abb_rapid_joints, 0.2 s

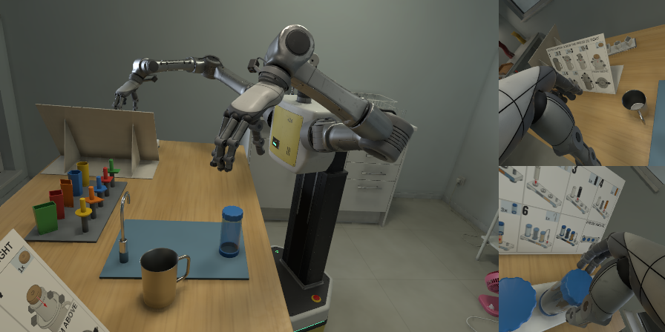R joints 97 85 -94 85 118 -52 -16, 696 -481 176, 0 -1 -100, 87 49 -1, 66, tips 12 10 134, 26 92 136, 7 92 136, -11 43 71. L joints 85 93 -52 92 81 -91 44, 609 571 366, 0 0 -100, -91 -42 0, 104, tips 9 10 133, 25 -112 135, 6 -113 135, -11 -113 131. Torso joints 625. Base. Camera 882 1124 601, -44 -81 -39, -90 43 10
T_ROB_R: MoveAbsJ [97.4,85.2,-94.2,85.1,117.7,-51.9,-15.6], vmax, fine, tool0;
T_ROB_R: g_MoveTo 66.2;
T_ROB_R: Set_thumb [11.8,9.6,134.2];
T_ROB_R: Set_index [26.1,92.0,135.7];
T_ROB_R: Set_middle [7.1,91.9,135.5];
T_ROB_R: Set_ring [-10.8,43.3,71.4];
T_ROB_L: MoveAbsJ [85.2,92.8,-52.4,92.1,80.8,-90.8,43.5], vmax, fine, tool0;
T_ROB_L: g_MoveTo 103.7;
T_ROB_L: Set_thumb [8.8,10.0,133.1];
T_ROB_L: Set_index [24.9,-112.4,134.8];
T_ROB_L: Set_middle [6.5,-112.6,135.3];
T_ROB_L: Set_ring [-11.3,-113.1,131.3];
Set_torso [625.4];
Set_base [0.0,0.0,0.0];

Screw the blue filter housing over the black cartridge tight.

T_ROB_R: MoveAbsJ [90.2,78.2,-81.8,67.0,131.7,-70.9,-50.5], vmax, fine, tool0;
T_ROB_R: Set_index [26.1,92.1,135.7];
T_ROB_R: Set_middle [7.1,92.1,135.5];
T_ROB_R: Set_ring [-10.8,43.3,71.5];
T_ROB_L: MoveAbsJ [85.2,92.8,-52.4,92.0,80.8,-90.8,43.5], vmax, fine, tool0;
